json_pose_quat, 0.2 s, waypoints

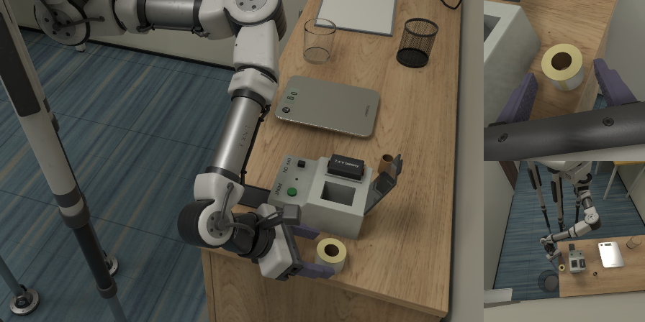R 468 -543 843, 79 -21 -58, -26 -97 0, 68. Camera 154 -893 1534, 31 62 -72, 89 -45 0
{"arm": {"position": [0.468, -0.543, 0.843], "rotation": [0.061, 0.881, -0.114, 0.456], "gripper": 0.068}}

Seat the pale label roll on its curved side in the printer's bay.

{"arm": {"position": [0.486, -0.548, 0.828], "rotation": [0.062, 0.881, -0.115, 0.455], "gripper": 0.062}}
